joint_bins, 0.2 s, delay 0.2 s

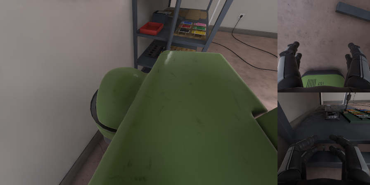R joints 83 22 -4 48 65 25 19, 68 -844 74, -24 -93 -27, -97 25 0, 29, tips 18 -22 147, 18 23 147, -18 23 147, -18 -23 146. L joints 95 -29 90 53 65 -154 145, 47 571 249, 0 -1 -100, 100 -9 0, 126, tips 18 74 147, 18 -74 147, -18 -74 147, -18 74 147. Torso joints 15. Base. Head -83 49. Camera 42 -76 859, 8 -66 -75, -99 -12 0

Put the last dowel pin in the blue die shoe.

128 132 125 124 121 129 135 44 128 128 128 128 128 128 128 128 128 128 129 128 128 128 128 128 128 128 128 255 128 128 128 128 128 128 128 128 128 128 128 128 128 128 128 128 128 128
